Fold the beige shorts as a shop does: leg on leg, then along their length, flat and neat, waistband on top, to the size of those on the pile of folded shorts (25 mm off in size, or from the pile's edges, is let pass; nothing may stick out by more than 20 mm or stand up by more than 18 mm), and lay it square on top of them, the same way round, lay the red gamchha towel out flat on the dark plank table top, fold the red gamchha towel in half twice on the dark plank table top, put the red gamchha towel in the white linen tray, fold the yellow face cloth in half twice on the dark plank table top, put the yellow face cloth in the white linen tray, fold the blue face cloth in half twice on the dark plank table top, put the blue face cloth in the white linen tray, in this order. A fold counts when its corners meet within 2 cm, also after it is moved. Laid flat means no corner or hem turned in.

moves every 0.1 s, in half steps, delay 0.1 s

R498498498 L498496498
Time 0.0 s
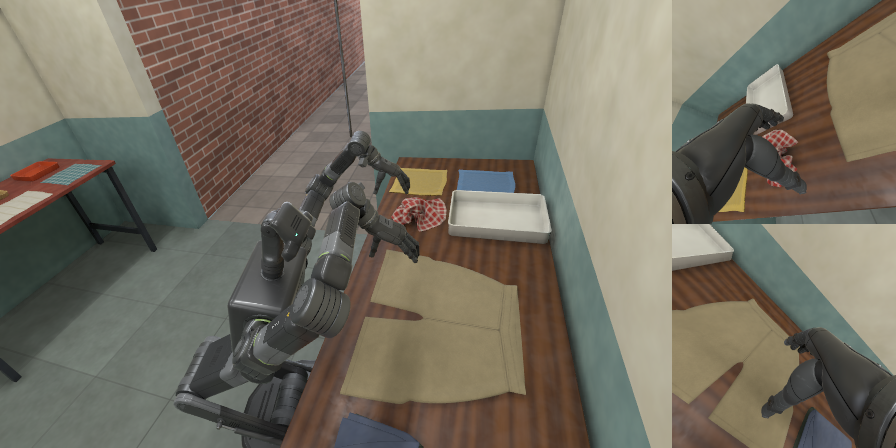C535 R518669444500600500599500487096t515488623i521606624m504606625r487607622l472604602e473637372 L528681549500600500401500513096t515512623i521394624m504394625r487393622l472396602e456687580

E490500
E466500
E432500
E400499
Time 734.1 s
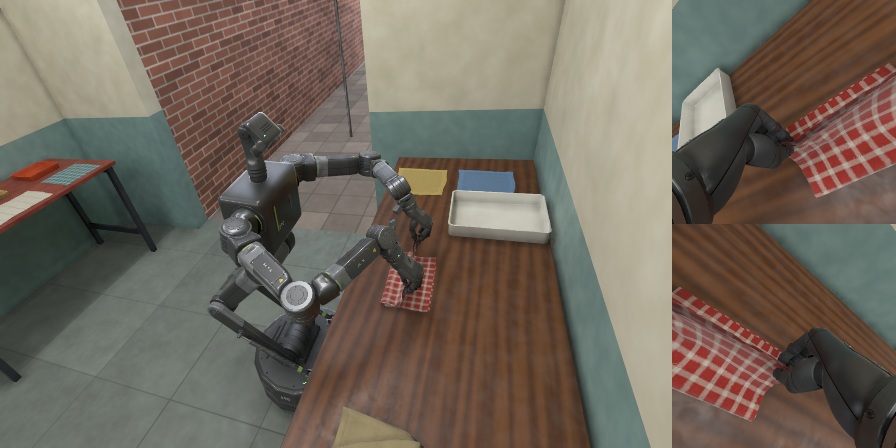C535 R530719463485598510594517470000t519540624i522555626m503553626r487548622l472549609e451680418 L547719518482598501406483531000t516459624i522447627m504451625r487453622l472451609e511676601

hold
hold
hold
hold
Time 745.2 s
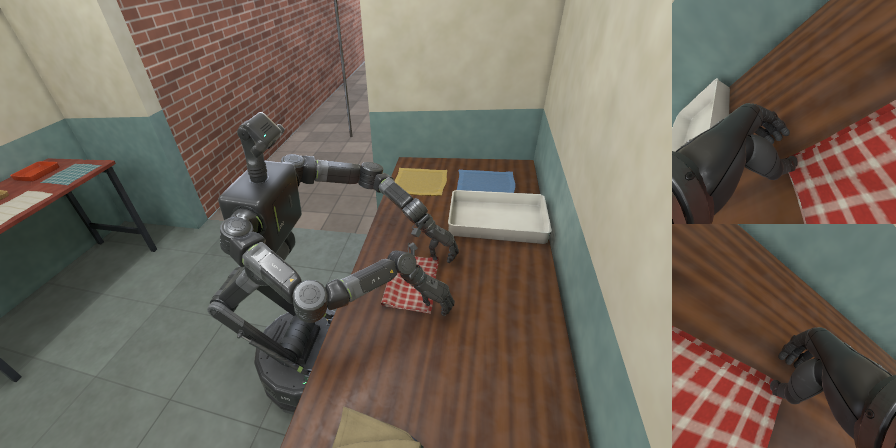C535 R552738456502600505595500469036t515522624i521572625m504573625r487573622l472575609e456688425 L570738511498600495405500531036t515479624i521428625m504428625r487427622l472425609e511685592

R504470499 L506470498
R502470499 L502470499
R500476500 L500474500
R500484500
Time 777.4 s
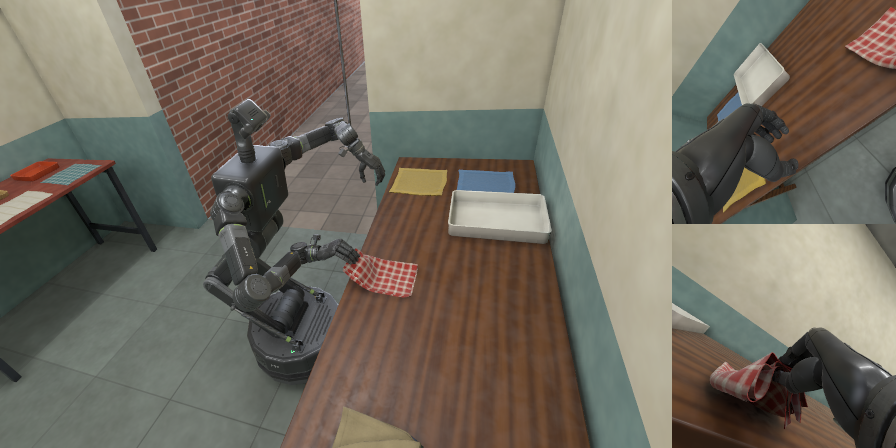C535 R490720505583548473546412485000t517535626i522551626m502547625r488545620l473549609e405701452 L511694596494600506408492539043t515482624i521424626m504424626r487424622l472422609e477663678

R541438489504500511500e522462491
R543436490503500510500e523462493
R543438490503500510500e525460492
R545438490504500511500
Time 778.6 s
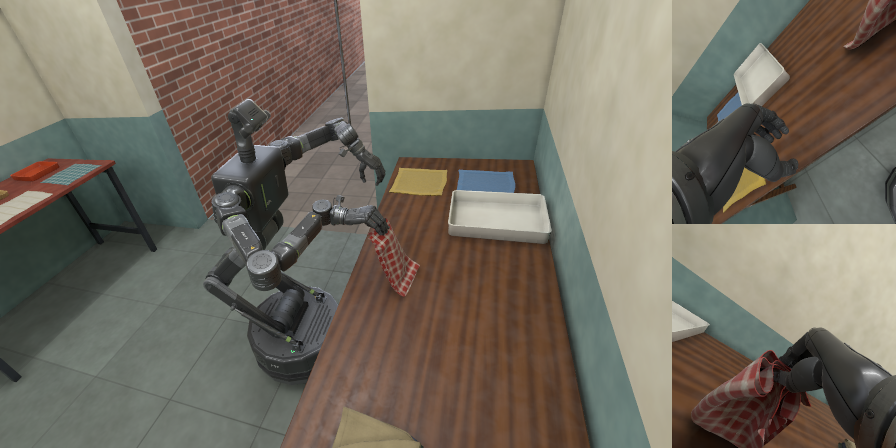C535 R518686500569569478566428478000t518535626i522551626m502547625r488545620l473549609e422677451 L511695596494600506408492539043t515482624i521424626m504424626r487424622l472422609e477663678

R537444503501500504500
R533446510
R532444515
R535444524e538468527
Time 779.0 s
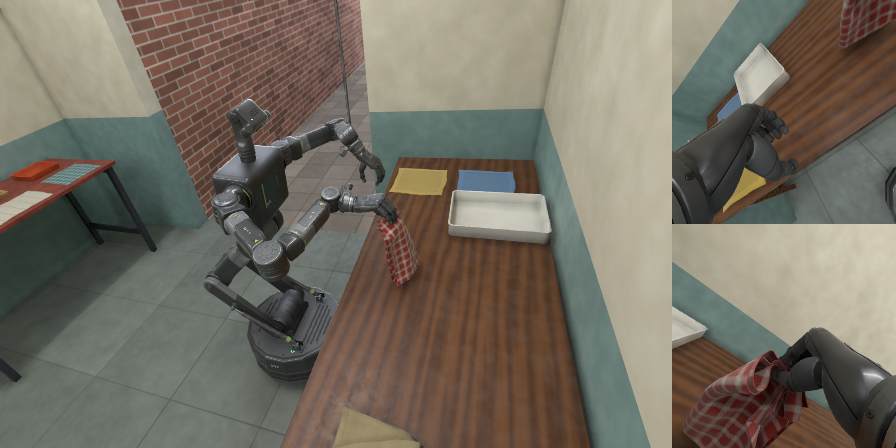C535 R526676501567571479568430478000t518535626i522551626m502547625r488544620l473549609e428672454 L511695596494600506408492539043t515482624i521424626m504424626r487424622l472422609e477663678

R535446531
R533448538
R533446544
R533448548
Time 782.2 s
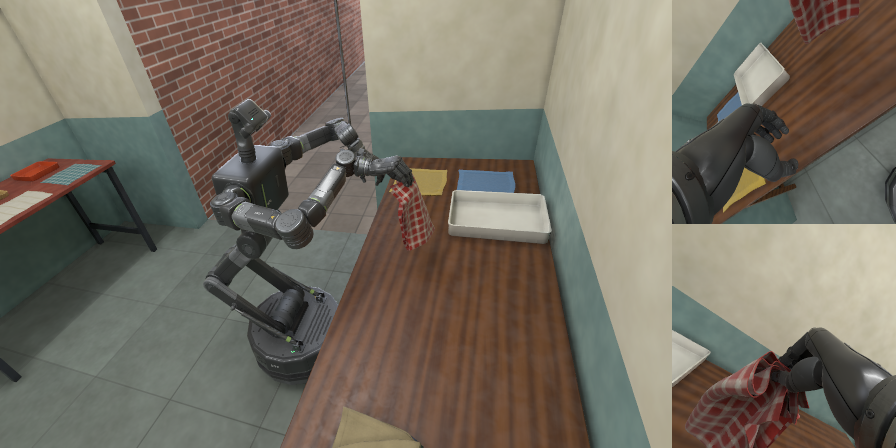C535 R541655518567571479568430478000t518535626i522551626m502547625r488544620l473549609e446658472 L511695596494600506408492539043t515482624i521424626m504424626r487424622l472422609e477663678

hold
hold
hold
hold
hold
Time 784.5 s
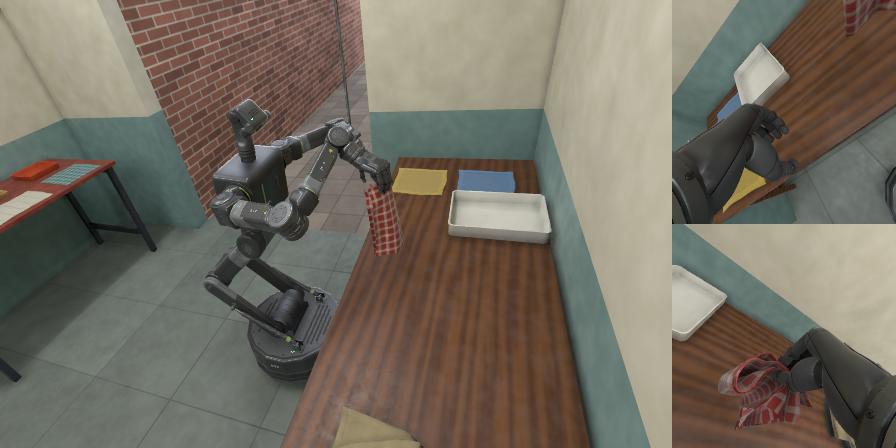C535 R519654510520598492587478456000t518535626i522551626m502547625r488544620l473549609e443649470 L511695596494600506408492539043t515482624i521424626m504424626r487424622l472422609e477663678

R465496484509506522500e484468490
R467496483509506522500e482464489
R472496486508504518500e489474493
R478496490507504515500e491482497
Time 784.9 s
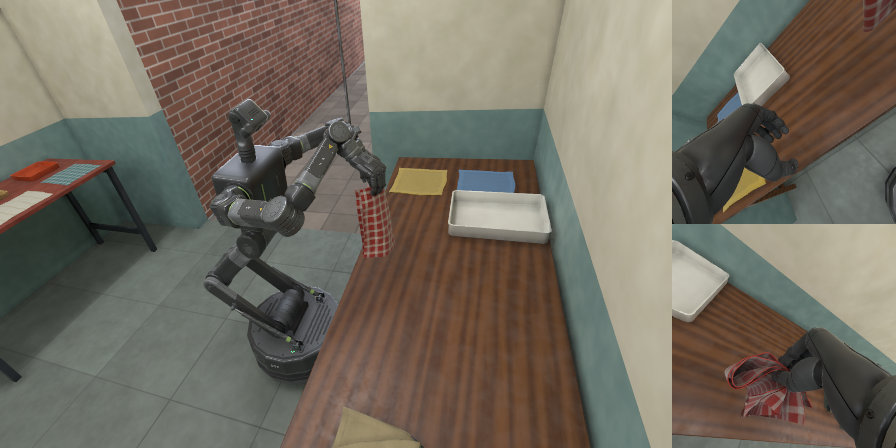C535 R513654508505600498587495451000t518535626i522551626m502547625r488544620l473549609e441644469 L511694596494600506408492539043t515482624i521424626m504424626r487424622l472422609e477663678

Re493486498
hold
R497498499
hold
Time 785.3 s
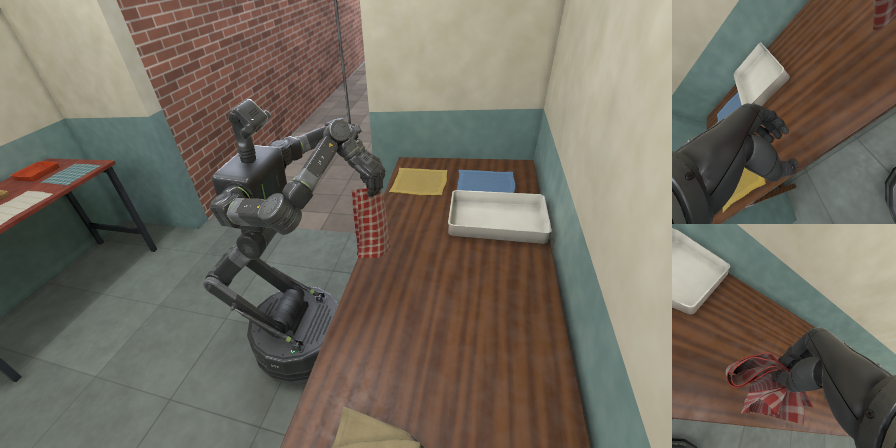C535 R511653507500600500587500450000t518535626i522551626m502547625r488544620l473549609e440641468 L511695596494600506408492539043t515482624i521424626m504424626r487424622l472422609e477664678

hold
hold
hold
R497498497
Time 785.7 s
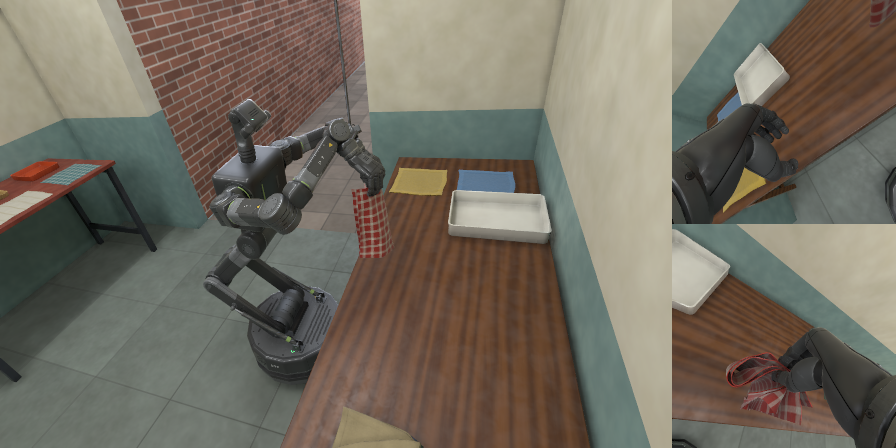C535 R511653507500600500587500450000t518535626i522551626m502547625r488544620l473549609e440641468 L511695596494600506408492539043t515482624i521424626m504424626r487424622l472422609e477664678

hold
hold
hold
hold
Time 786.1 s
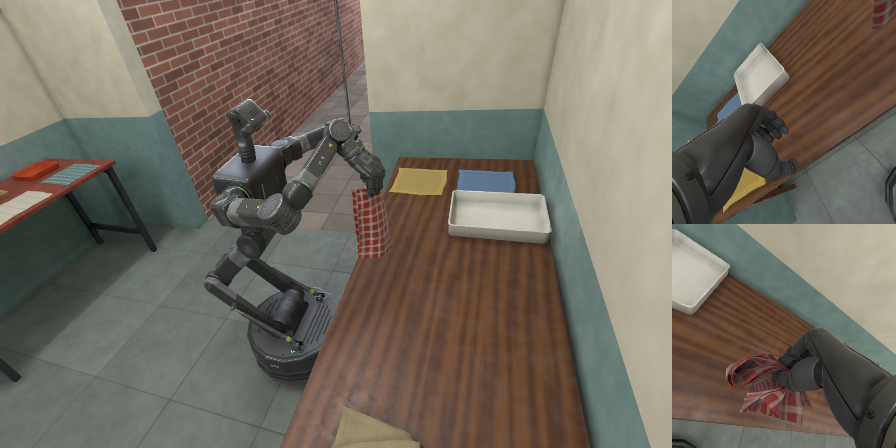C535 R511653507500600500587500450000t518535626i522551626m502547625r488544620l473549609e440641468 L511695596494600506408492539043t515482624i521424626m504424626r487424622l472422609e477664678

hold
hold
hold
hold
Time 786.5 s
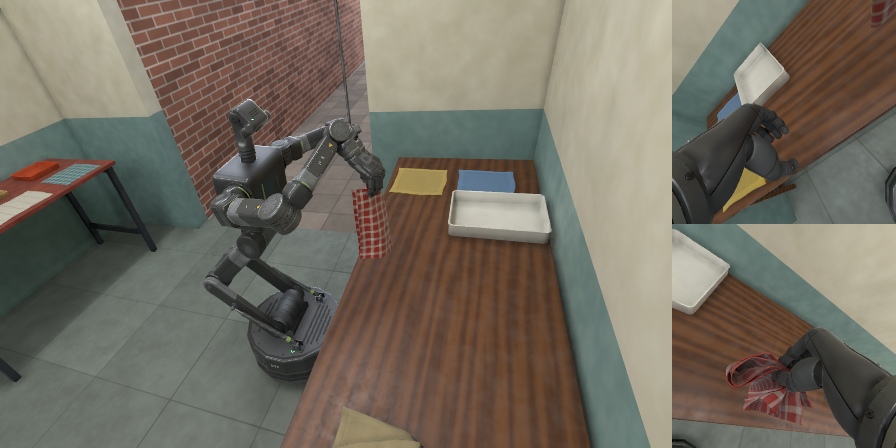C535 R511654507500600500587500450000t518535626i522551626m502547625r488544620l473549609e440641468 L511695596494600506408492539043t515482624i521424626m504424626r487424622l472422609e477664678

hold
hold
hold
B501501500
B505504502
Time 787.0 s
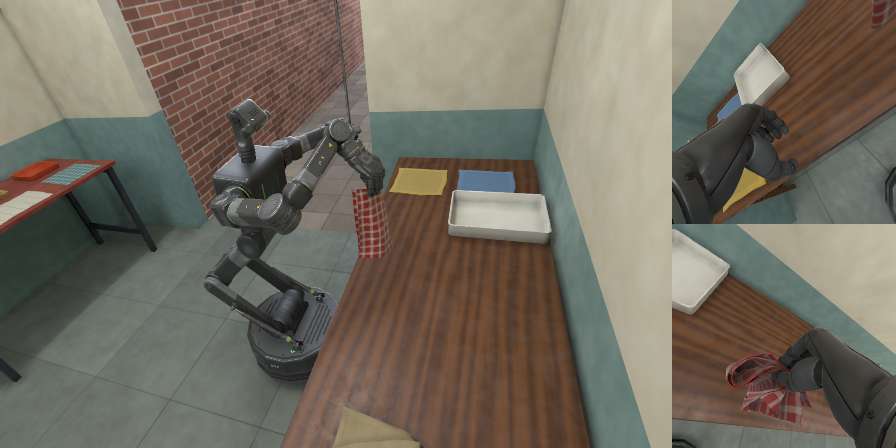C535 R511653507500600500587500450000t518535626i522551626m502547625r488544620l473549609e440641468 L511695596494600506408492539043t515482624i521424626m504424626r487424622l472422609e477664678

B513509505
B521515508
B529521510
B536526513
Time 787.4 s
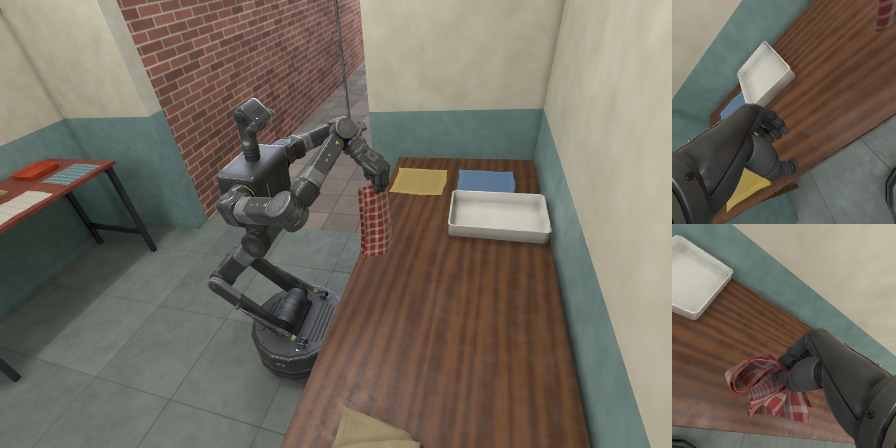C535 R518653511501600500588499452000t518535626i522551626m502547625r488544620l473549609e447641471 L518694600494600506408492538043t515482624i521424626m504424626r487424622l472422609e482664681

B542531515
B547535517
B550537518
B553540519
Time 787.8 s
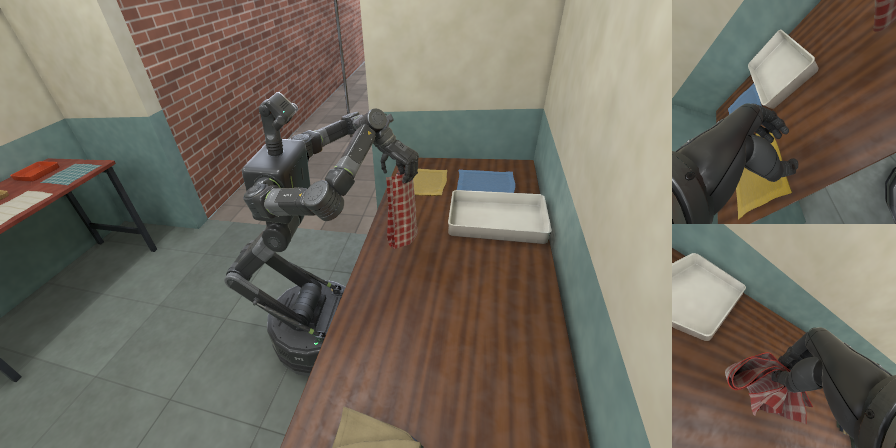C535 R544654525501600500590500456000t518535626i522551626m502547625r488544620l473549609e472641480 L539695613493600506406492533043t515482624i521424626m504424626r487424622l472422609e498664692

B555541520
B555541520
B555540520
B553539519
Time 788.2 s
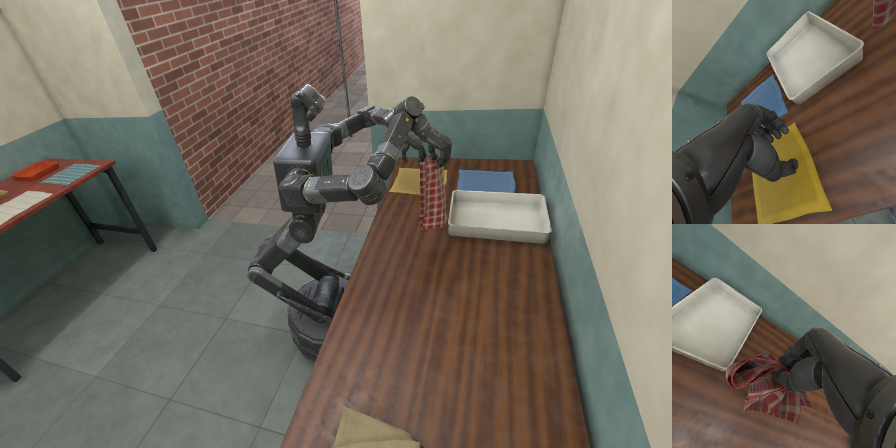C535 R575654544500600500592500461000t518535626i522551626m502547625r488544620l473549609e504641495 L564695632493600506404492528043t515482624i521424626m504424626r487424622l472422609e518664708

B549536518
B546534517
B540530515
B533525512
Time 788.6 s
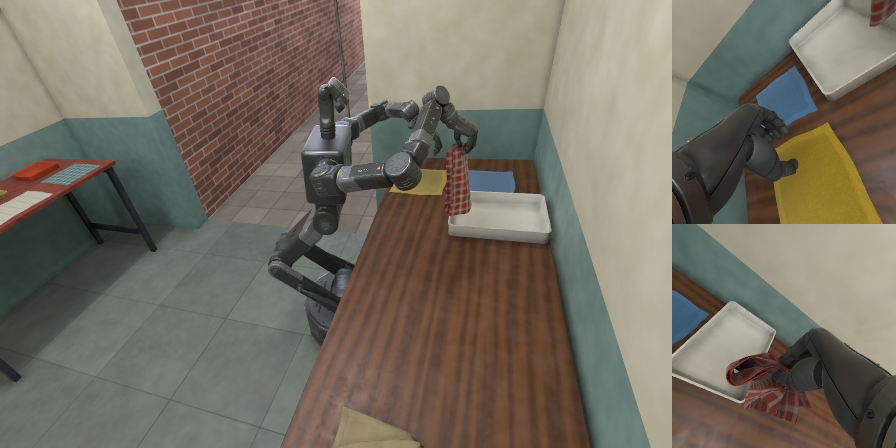C535 R601654562500600500594500466000t518535626i522551626m502547625r488544620l473549609e534641510 L586695650492600505403492523043t515482624i521424626m504424626r487424622l472422609e536663723

B526519509
B519514507
B511508504
hold
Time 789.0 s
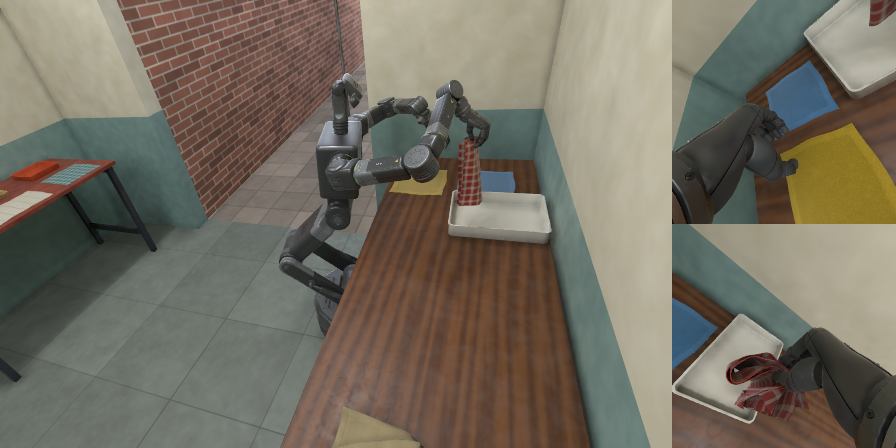C535 R613654572500600500595500469000t518535626i522551626m502547625r488544620l473549609e550641519 L596695659492600505402492520043t515482624i521424626m504424626r487424622l472422609e546663732

hold
hold
hold
hold
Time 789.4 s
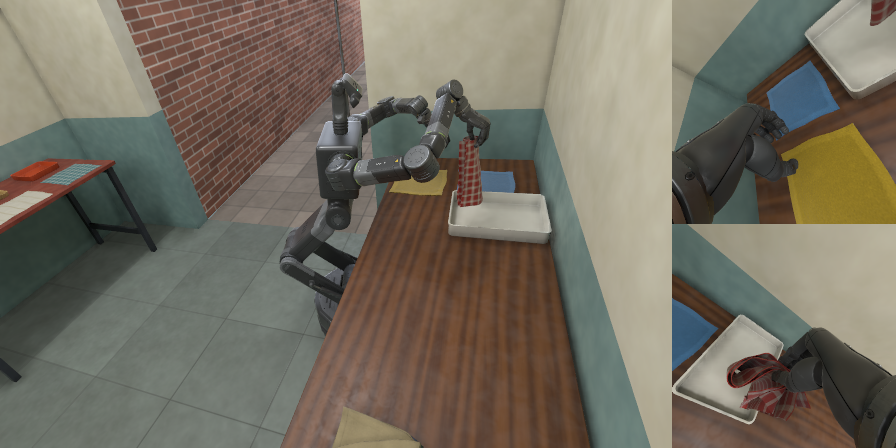C535 R612653572501600500595499469000t518535626i522551626m502547625r488544620l473549609e551641520 L595694659493600505402492520043t515482624i521424626m504424626r487424622l472422609e546663733

hold
hold
hold
hold
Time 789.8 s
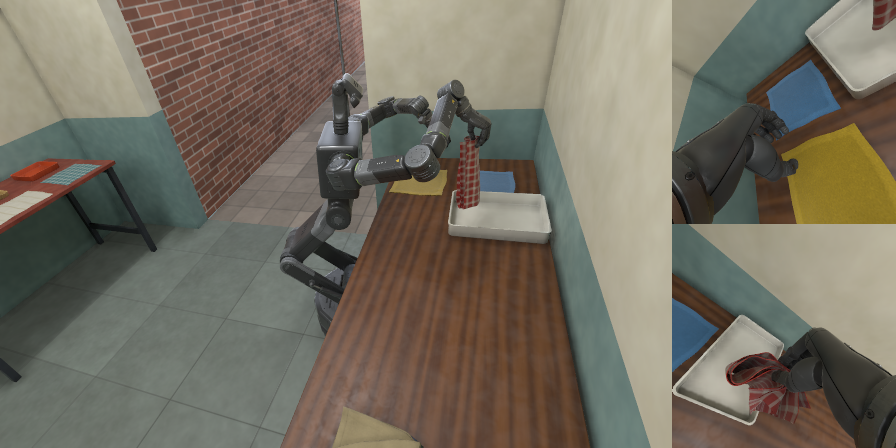C535 R613654572500600500595500469000t518535626i522551626m502547625r488544620l473549609e551641520 L596695659492600505402492520043t515482624i521424626m504424626r487424622l472422609e546664733

hold
hold
hold
hold
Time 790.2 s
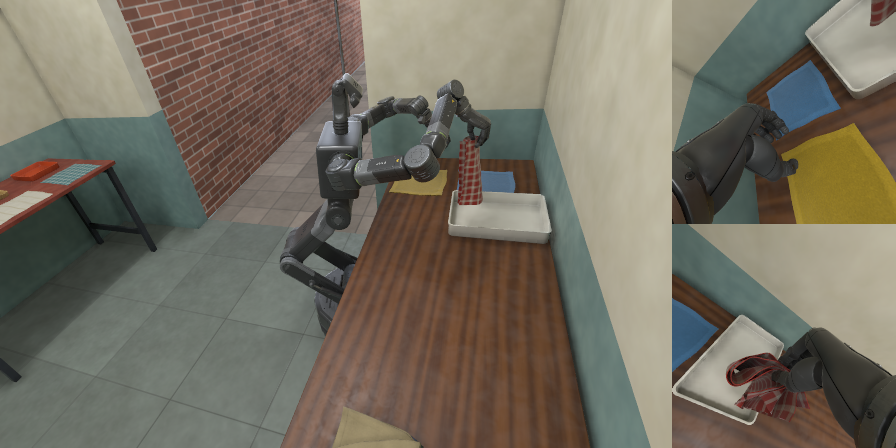C535 R613653572500600500595500469000t518535626i522551626m502547625r488544620l473549609e551641520 L596695659493600505402492520043t515482624i521424626m504424626r487424622l472422609e546664733

hold
hold
hold
hold
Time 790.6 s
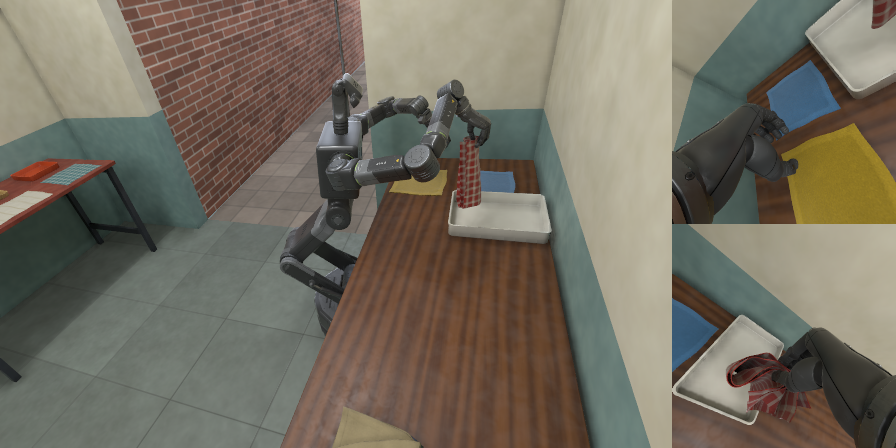C535 R613653572500600500595500469000t518535626i522551626m502547625r488544620l473549609e551641520 L596695659492600505402492520043t515482624i521424626m504424626r487424622l472422609e546664733

hold
hold
hold
hold
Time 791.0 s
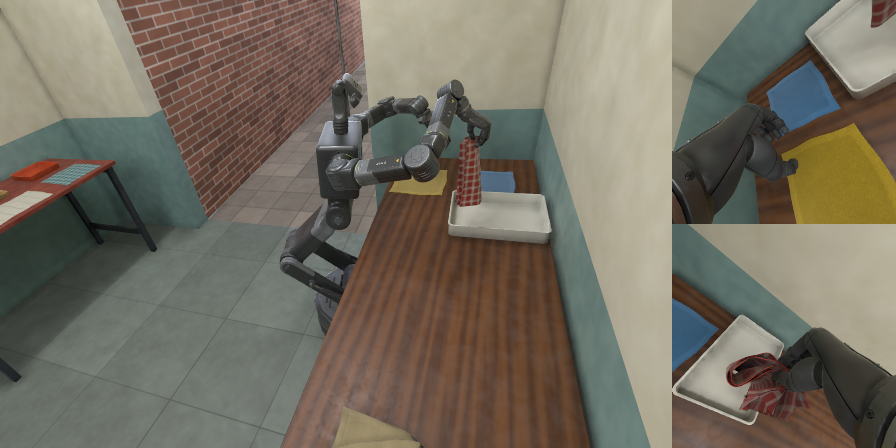C535 R613653572500600500595500469000t518535626i522551626m502547625r488544620l473549609e551641520 L596695659492600505402492520043t515482624i521424626m504424626r487424622l472422609e546664733

hold
hold
hold
hold
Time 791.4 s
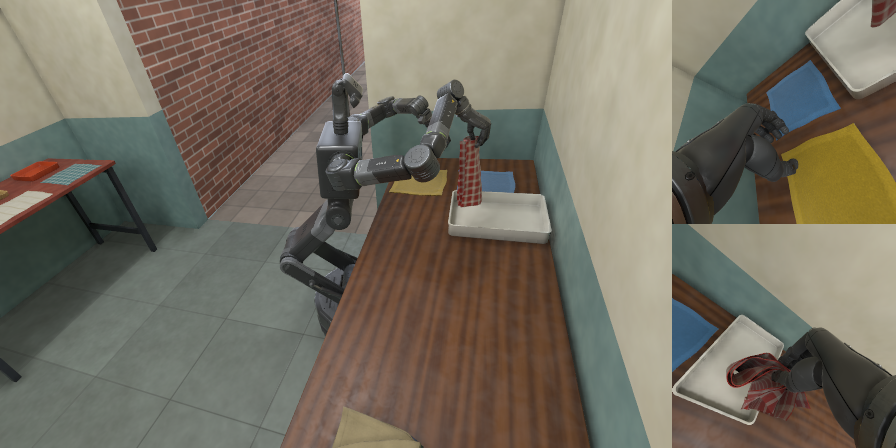C535 R613653572500600500595500469000t518535626i522551626m502547625r488544620l473549609e551641520 L596695659492600505402492520043t515482624i521424626m504424626r487424622l472422609e546664733

hold
hold
hold
hold
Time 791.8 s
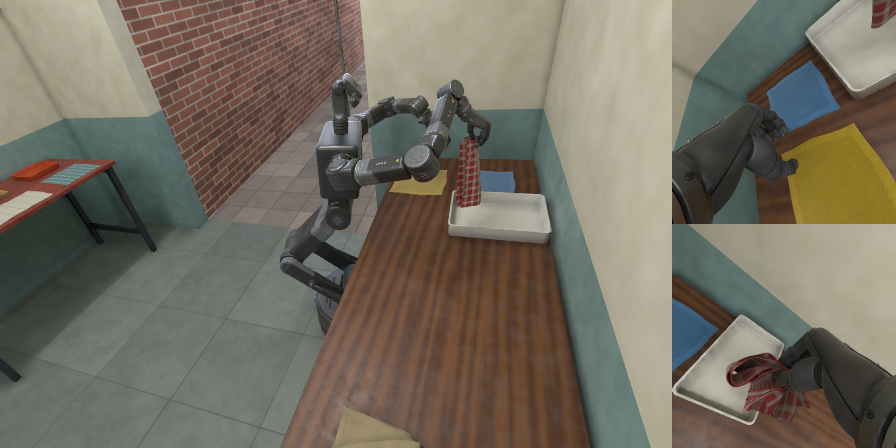C535 R613653572500600500595500469000t518535626i522551626m502547625r488544620l473549609e551641520 L596695659492600505402492520043t515482624i521424626m504424626r487424622l472422609e546664733

hold
hold
hold
hold
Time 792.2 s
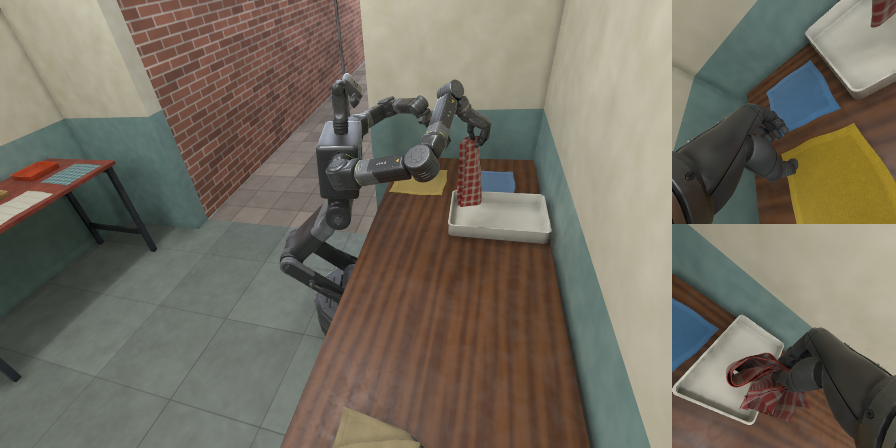C535 R613653572500600500595500469000t518535626i522551626m502547625r488544620l473549609e551641520 L596695659492600505402492520043t515482624i521424626m504424626r487424622l472422609e546664733

hold
hold
hold
hold
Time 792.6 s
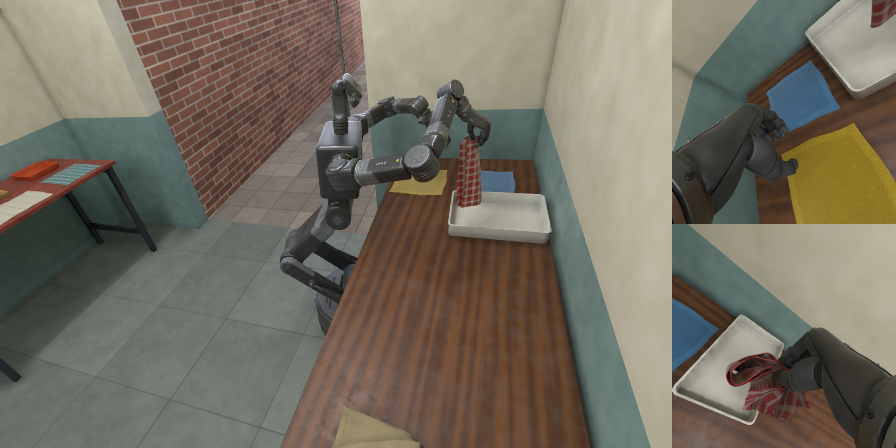C535 R613653572500600500595500469000t518535626i522551626m502547625r488544620l473549609e551641520 L596695659492600505402492520043t515482624i521424626m504424626r487424622l472422609e546664733

hold
hold
hold
hold
hold
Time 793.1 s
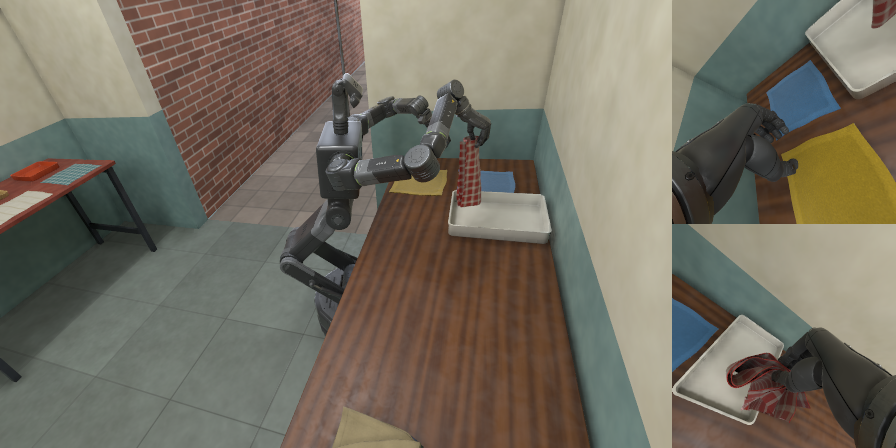C535 R613653572500600500595500469000t518535626i522551626m502547625r488544620l473549609e551641520 L596695659492600505402492520043t515482624i521424626m504424626r487424622l472422609e546664733

hold
R499506506
R502514514e500496504
R502528522e501492506
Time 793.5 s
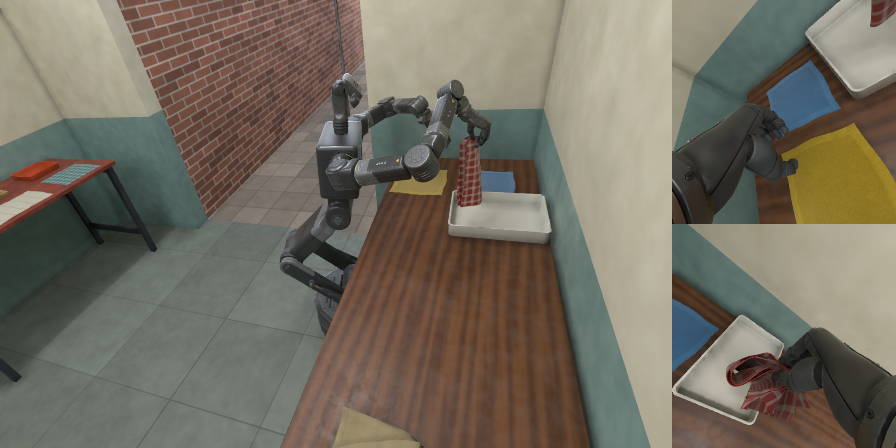C535 R613654572500600500595500469000t518535626i522551626m502547625r488544620l473549609e552641520 L596695659492600505402492520043t515482624i521424626m504424626r487424622l472422609e546664733

R505532526
R505538526
R505540524
R502542518
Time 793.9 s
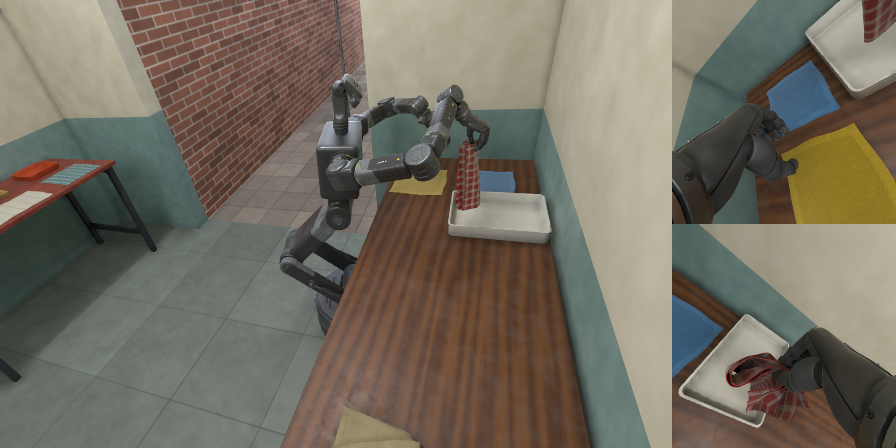C535 R615660577500600500595500469000t518535626i522551626m502547625r488544620l473549609e552641522 L596695659493600505402492520043t515482624i521424626m504424626r487424622l472422609e546664733

R502542514
R501540506
R500542502500498502500
R506542497502500504500
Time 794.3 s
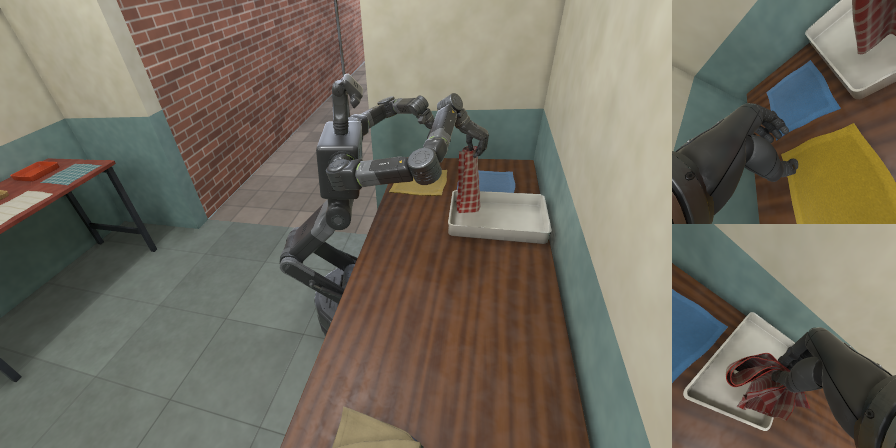C535 R616669581500600500595500469000t518535626i522551626m502547625r488544620l473549609e554646523 L596695659493600505402492520043t515482624i521424626m504424626r487424622l472422609e546664733

R513542492503500506500
R523538489503500510500e504516504
R529532487503500512500e505510507
R532526484503500512500
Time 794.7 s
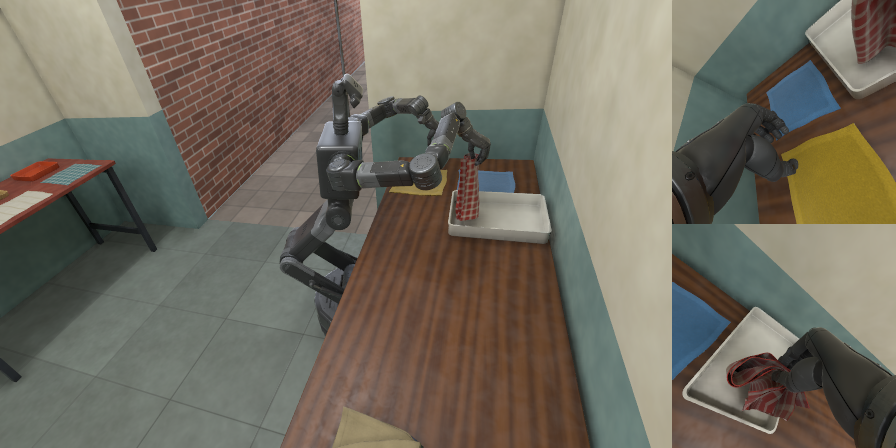C535 R618678580496600501595504469000t518535626i522551626m502547625r488544620l473549609e555651522 L596695659492600505402492520043t515482624i521424626m504424626r487424622l472422609e546664733

R536524480505500511500
R538522480505500511500
R538522480503500510500
R534526482503500508500
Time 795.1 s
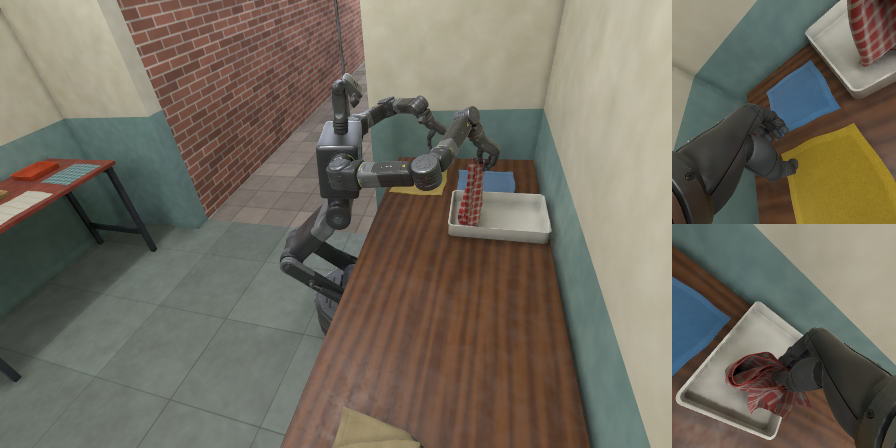C535 R625683577488599504594513469000t518535626i522551626m502547625r488544620l473549609e556653525 L596695659492600505402492520043t515482624i521424626m504424626r487424622l472422609e546663733

R532528480503500508500
R532528482503500506500
R530528482500500504500
R524524485500500502500
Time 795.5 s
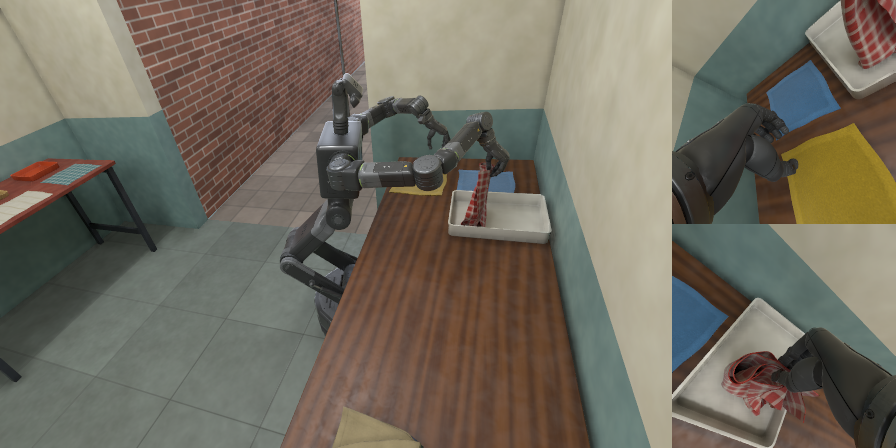C535 R632689573482598506593519470000t518535626i522551626m502547625r488544620l473549609e558655528 L596695659492600505402492520043t515482624i521424626m504424626r487424622l472422609e546663733

R517516488500500502500
R507506493
R500502496
hold
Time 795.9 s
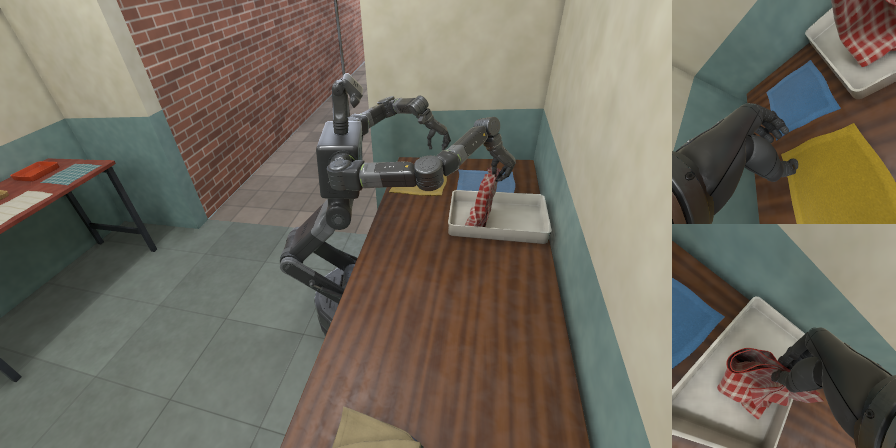C535 R636693571480598506593521470000t518535626i522551626m502547625r488544620l473549609e559657531 L596695659492600505402492520043t515482624i521424626m504424626r487424622l472422609e546663733

hold
hold
hold
hold
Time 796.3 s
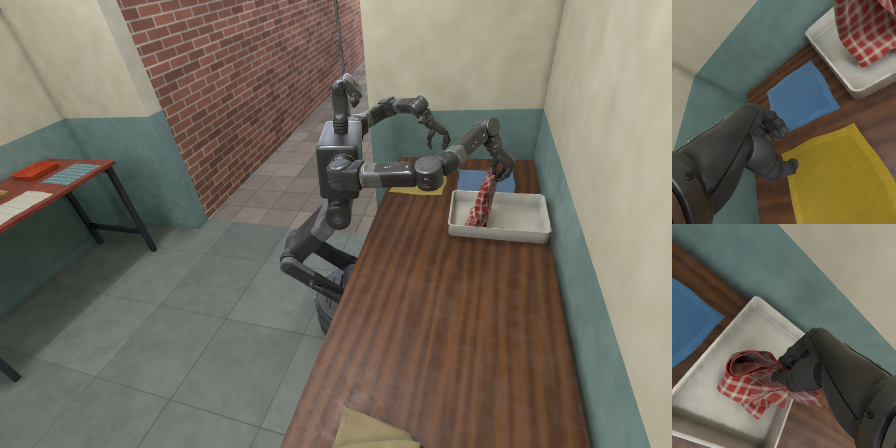C535 R636693571480598506593521470000t518535626i522551626m502547625r488544620l473549609e559657531 L596695659493600505402492520043t515482624i521424626m504424626r487424622l472422609e546663733

hold
hold
hold
hold
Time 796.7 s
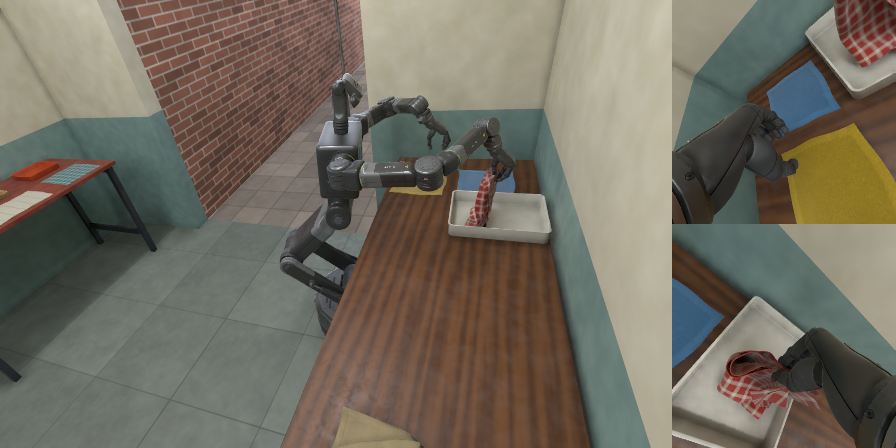C535 R636693571480598506593521470000t518535626i522551626m502547625r488544620l473549609e559657531 L596695659492600505402492520043t515482624i521424626m504424626r487424622l472422609e546663733

hold
hold
hold
hold
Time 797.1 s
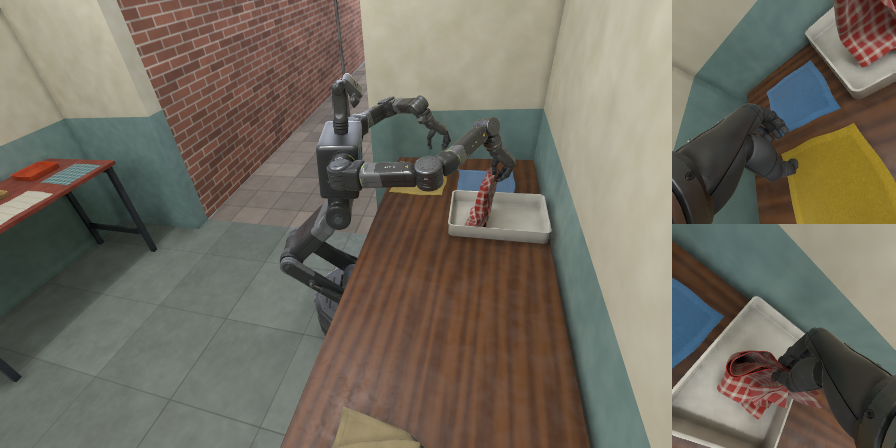C535 R636693571480598506593521470000t518535626i522551626m502547625r488544620l473549609e559657531 L596695659492600505402492520043t515482624i521424626m504424626r487424622l472422609e546663733

hold
hold
hold
hold
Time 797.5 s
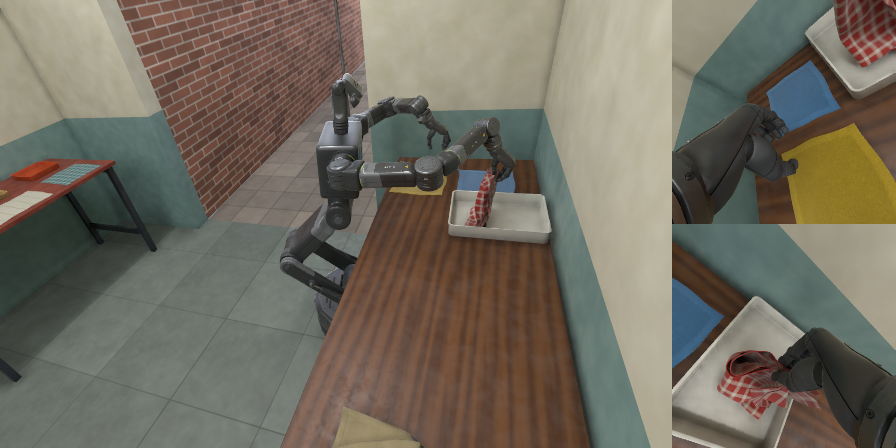C535 R636693571480598506593521470000t518535626i522551626m502547625r488544620l473549609e559657531 L596695659492600505402492520043t515482624i521424626m504424626r487424622l472422609e546663733

hold
R492492501
R486488502
R476482505
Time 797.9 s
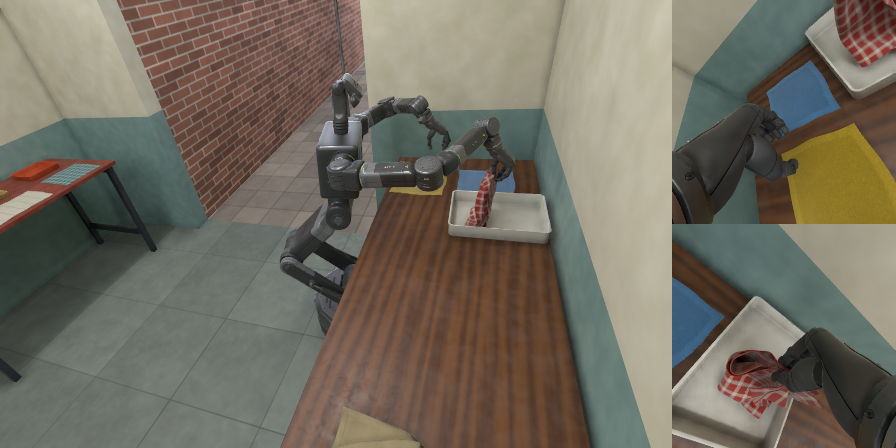C535 R636692572480598506593521470000t518535626i522551626m502547625r488544620l473549609e559657530 L596695659492600505402492520043t515482624i521424626m504424626r487424622l472422609e546663733

R471480507
R467478510502500500500
R467480508
R465484508
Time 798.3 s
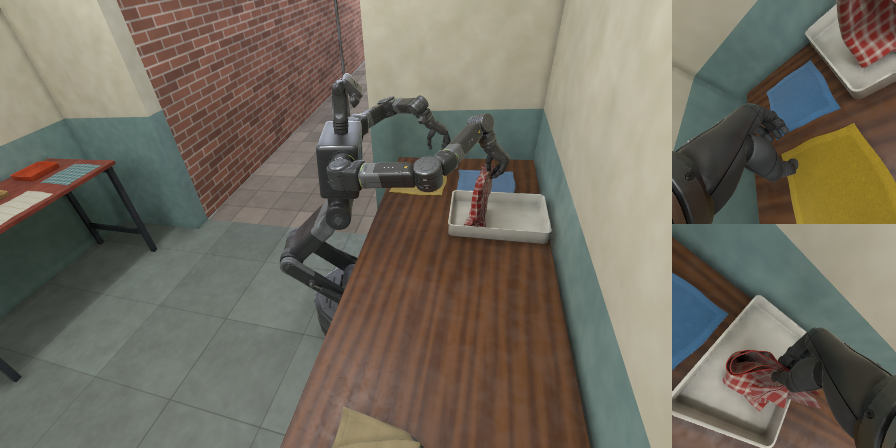C535 R630689574480598507593521470000t518535626i522551626m502547625r488544620l473549609e558656528 L596695659492600505402492520043t515482624i521424626m504424626r487424622l472422609e546663733

R465486508
R465488510
R465490510500500502500
R463492510
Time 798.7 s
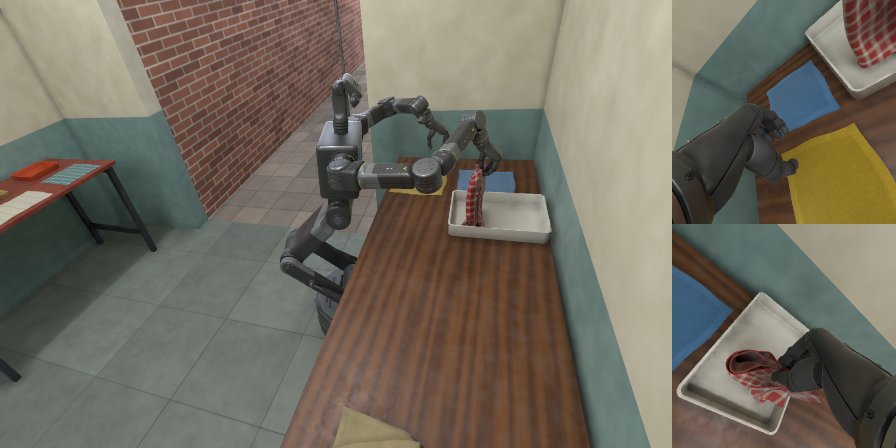C535 R624687575480598507593521470000t518535626i522551626m502547625r488544620l473549609e557656525 L596695659492600505402492520043t515482624i521424626m504424626r487424622l472422609e546663733

R463492510500500504500
R463494508502500504500
R463496508502500504500
R463498508502500504500
